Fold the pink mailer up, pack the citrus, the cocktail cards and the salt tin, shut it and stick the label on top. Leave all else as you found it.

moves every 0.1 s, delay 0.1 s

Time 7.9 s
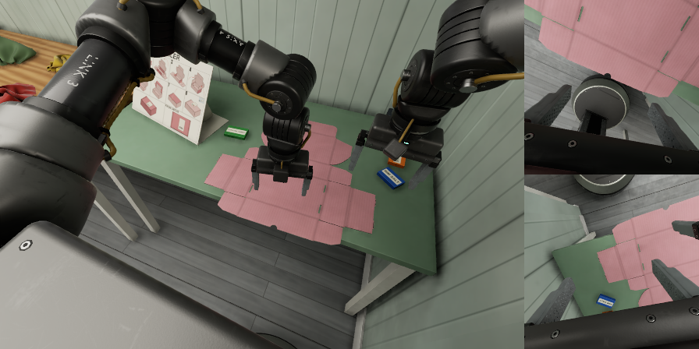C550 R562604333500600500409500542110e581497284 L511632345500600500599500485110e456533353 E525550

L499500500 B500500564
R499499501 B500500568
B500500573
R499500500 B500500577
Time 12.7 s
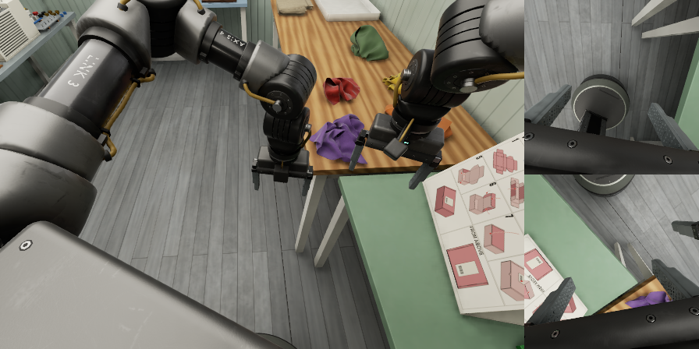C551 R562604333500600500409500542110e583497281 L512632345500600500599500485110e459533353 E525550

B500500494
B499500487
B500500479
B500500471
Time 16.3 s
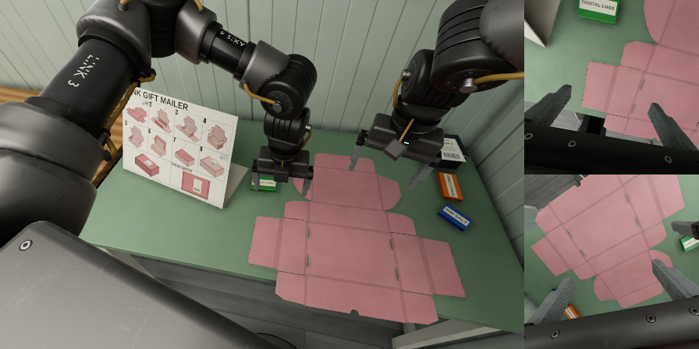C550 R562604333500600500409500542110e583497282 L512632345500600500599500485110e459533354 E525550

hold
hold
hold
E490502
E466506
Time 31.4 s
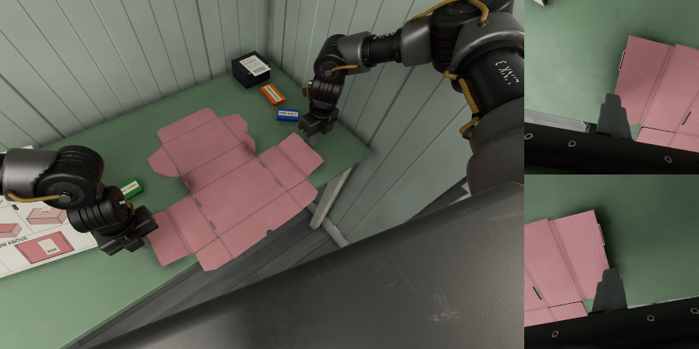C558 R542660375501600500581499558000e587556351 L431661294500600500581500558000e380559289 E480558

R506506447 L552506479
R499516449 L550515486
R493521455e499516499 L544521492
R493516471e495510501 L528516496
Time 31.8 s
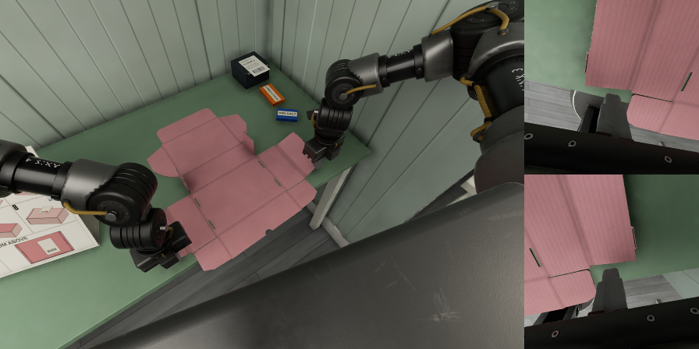C558 R542666354500600500581500558000e591561349 L450666288500600500581500558000e397568300 E480558

R497506489
L501500500
hold
hold
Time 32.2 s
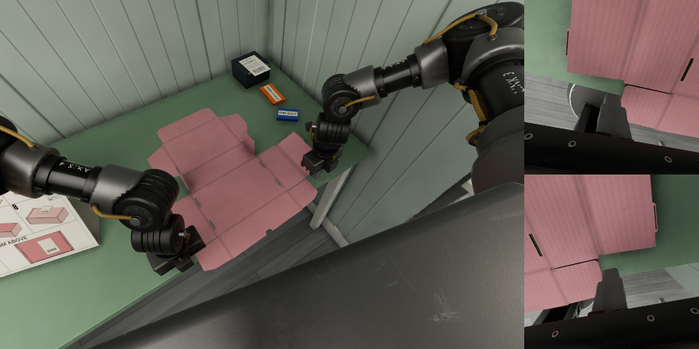C558 R541667352500600500581500558000e590561349 L453667288500600500581500558000e400570301 E480558

R499510499 L500510500
R499519498 L501519501
R499518498 L502518501
R498509499 L502510501
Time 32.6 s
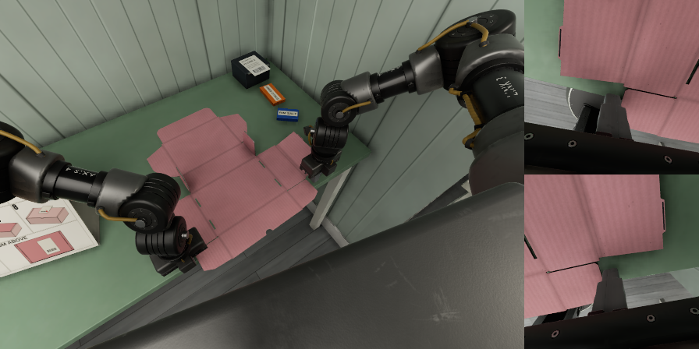C558 R541672351500600500581500558000e589565349 L454672288500600500581500558000e401574300 E480558

R498503498 L502503501
R498500498 L502501501
R497500497 L504500502
R495499497 L504500503
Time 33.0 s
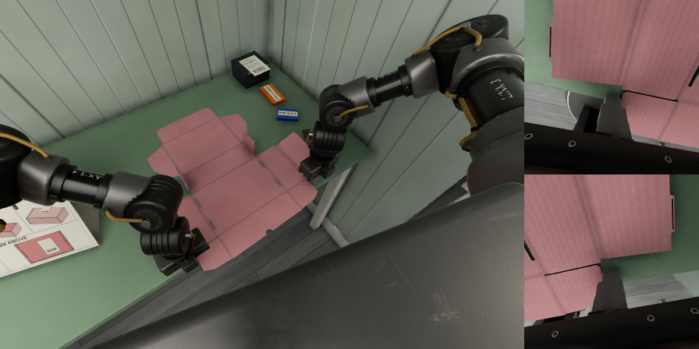C558 R540673350500600500581500558000e588566349 L455673289500600500581500558000e402575300 E480558

R496497498 L503497503
R497493499 L502494502
R497490498 L503489502e504489504
R496487497 L504486502
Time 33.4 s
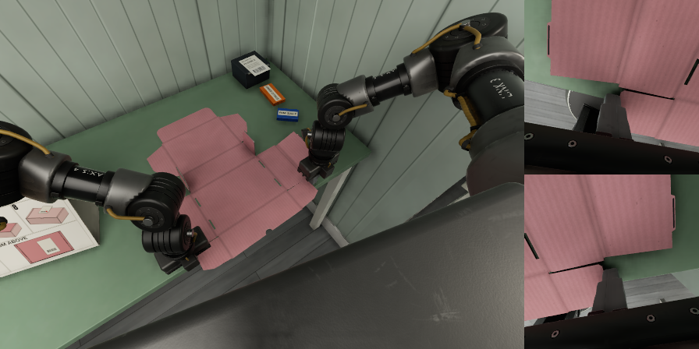C558 R539671350501600501581499558000e588564349 L455671289499600499581501558000e403573301 E480558

R495484496 L506484503
R493482495 L507483504
R491481494 L509481507
R491484494 L509483507
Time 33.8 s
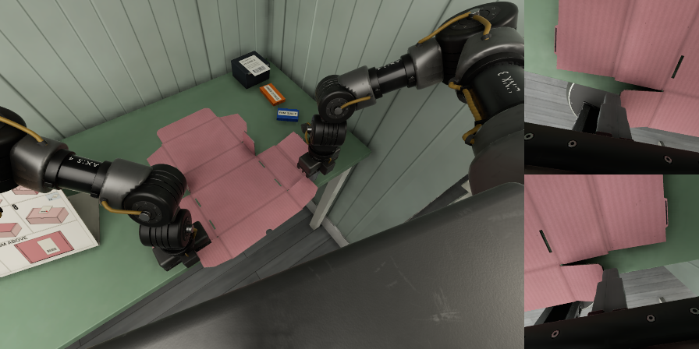C558 R538664349501600501581499558000e587560350 L457664290499600499581501558000e405567303 E480558

R501497501 L499496500
R511514508 L489513492
R512527508 L488526491
R505529504 L494529497
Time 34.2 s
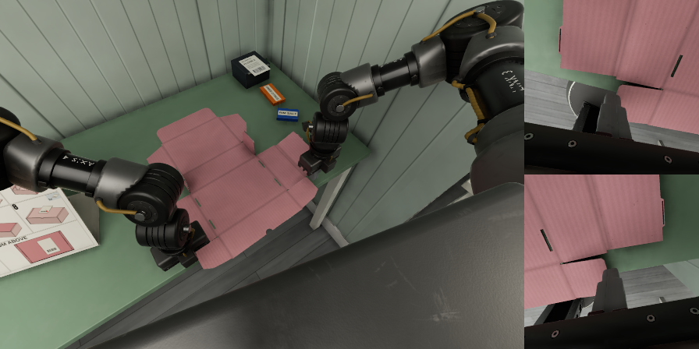C558 R540667350501600500581500558000e589562349 L454667289500600500581500558000e402570301 E480558

R497516498e493508501 L502517502
R492499494 L508499505
R490484492 L511484507
R487478489 L514477509
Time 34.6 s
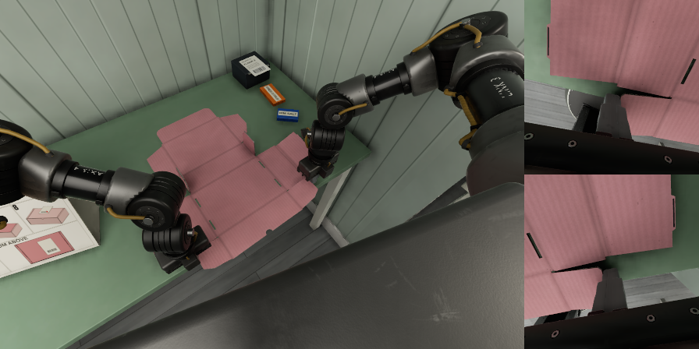C558 R539670349501600500581499558000e587564350 L456670290499600499581501558000e404572301 E480558

R480476486 L520475514e518477511
R473479481 L527479519e524479512
R466490476 L535490524
R461504472 L541502529
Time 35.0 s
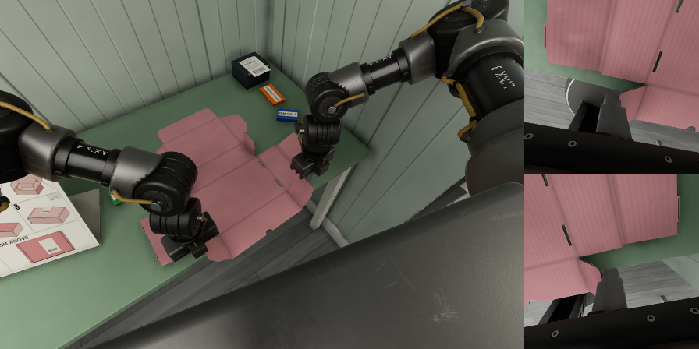C558 R529661343501600501581499558000e579560353 L465661297500600500581500558000e412565307 E480558

R465513476 L536511528
R469519478 L530518523
R475528483 L522529518
R486525492 L512527512
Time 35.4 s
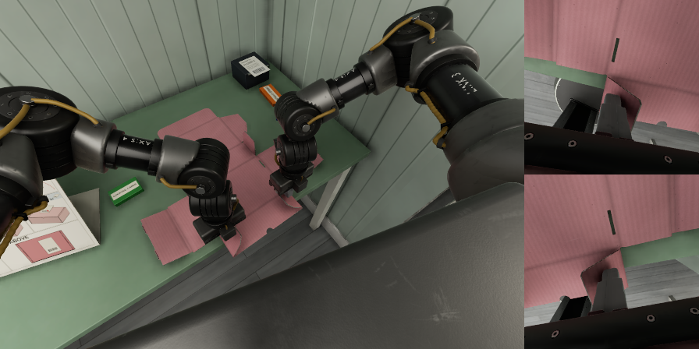C558 R517667333501600500581499558000e565567354 L478667306500600500581500558000e424569308 E480558

R494515498 L505515505
hold
L501500499
hold
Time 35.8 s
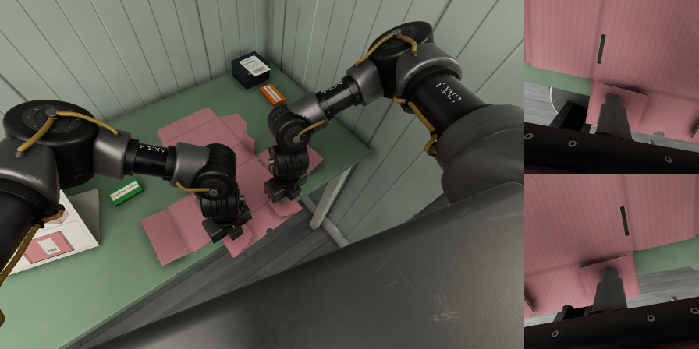C558 R515671333500600500581500558000e563570353 L479671307500600500581500558000e426572307 E480558

hold
R500500500
hold
hold
L500500500
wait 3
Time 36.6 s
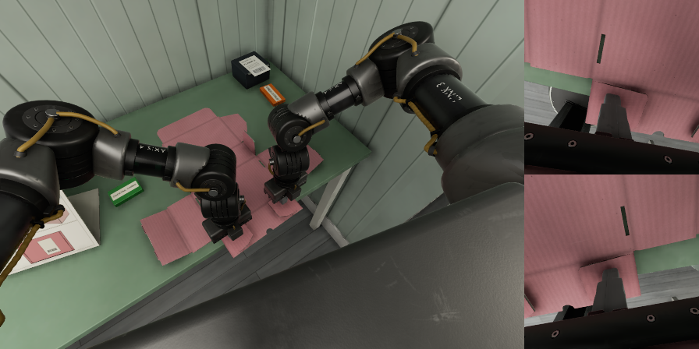C558 R515671333500600500581500558000e563570353 L479671306500600500581500558000e426572307 E480558

hold
R505481504500500500540e505482503 L495481496500500500540
R511461508500500500540 L490461492500500500540
R514449511500500500540 L486449489500500500540e483459504
R513452509500503500540 L486451488500497500540
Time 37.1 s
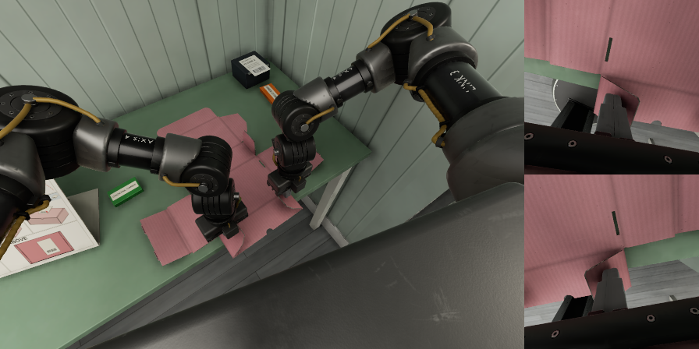C558 R519659335500600500581500558012e568559354 L476659304500600500581500558014e422563308 E480558

R497465506500517500540 L492464490500482500540e496463502
R478483501499533500540 L500483493499466500540e505478502
R466495500499542499540 L504493495499458500540
R463499501500544499535 L503496496499457500533
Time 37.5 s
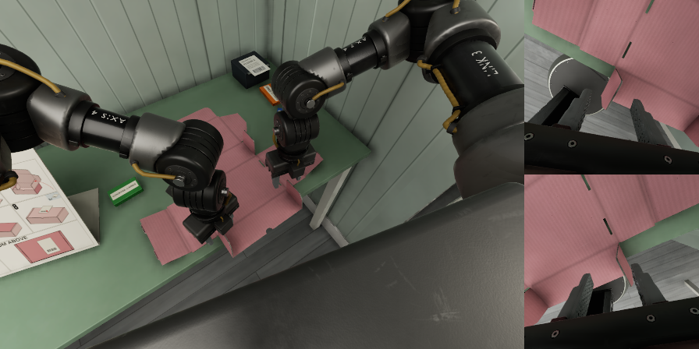C558 R513649337500600500597500523069e564553355 L474648301500600500553500585071e421553309 E480558

R463504503500543500500 L501497496500457500500
R462508504500543500500e464510498 L501499496500456500500e505492502
R462510506500543500500e465510497 L500500497500457500500e505490502
R461511507501544500500 L499500498500457500500
